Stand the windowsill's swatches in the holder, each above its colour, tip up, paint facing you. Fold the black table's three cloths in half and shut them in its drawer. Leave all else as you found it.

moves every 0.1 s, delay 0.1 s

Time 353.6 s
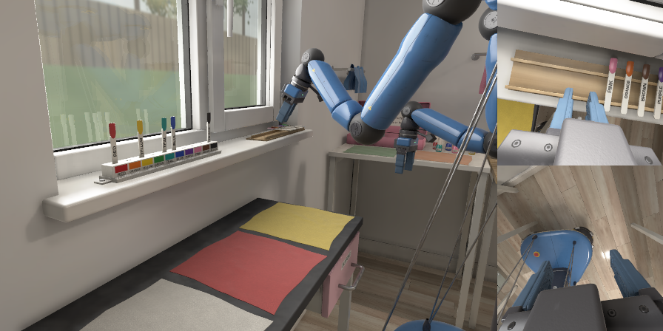C513 R648580580496600497569505573087e693541516 L527530569464591520550501587023e579524501

L504507529494501489500
L504507520496501491500
L502507513497500494500
L500508507498500496500
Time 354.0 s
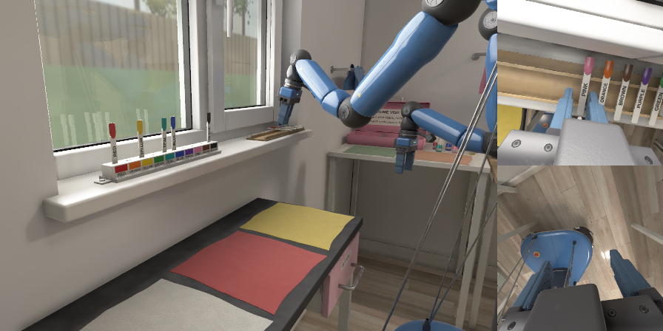C513 R648580580496600497569505573087e693541516 L528533579477597512550501587023e575515510

L500509503499500496500
L499510501499500497500
L499510500499500497500
L499510500499500497500
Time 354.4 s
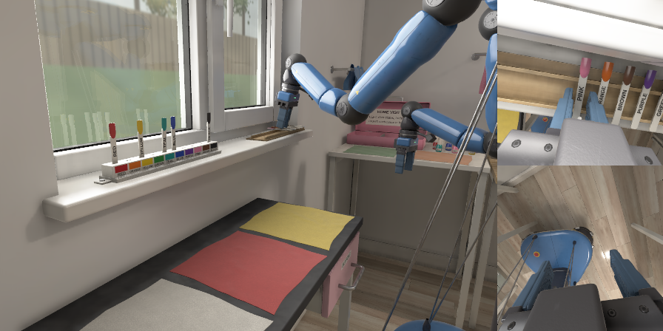C513 R648580580496600497569505573087e693541516 L528538580483598510550500587023e574514511

L499509500498500498500
L499505500499500499500
hold
hold
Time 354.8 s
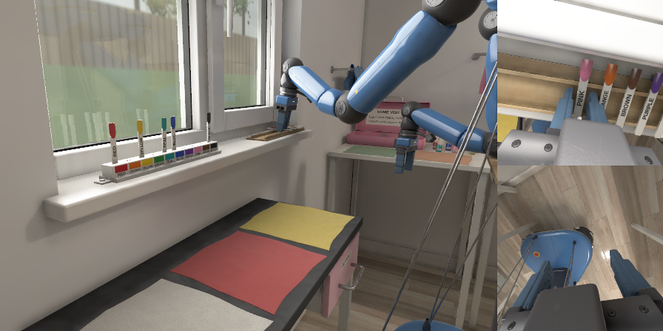C513 R648580580496600497569505573087e693541516 L527540580485598509550500587023e573514511

hold
L500500500500500500497
L500500500500500500497
hold
L500499500500500500497
hold
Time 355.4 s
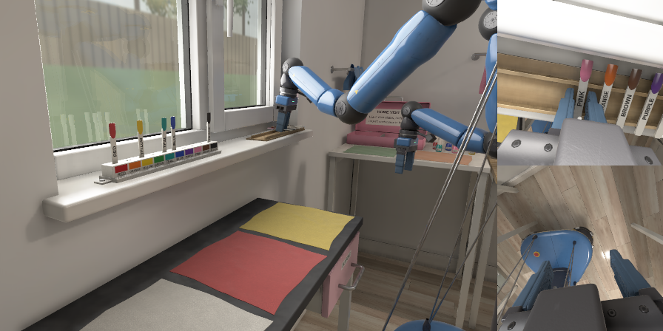C513 R648580580496600497569505573087e693541516 L527540580485598509550500587017e573514511

L500500500500500500497
hold
L500500500500500500497
hold
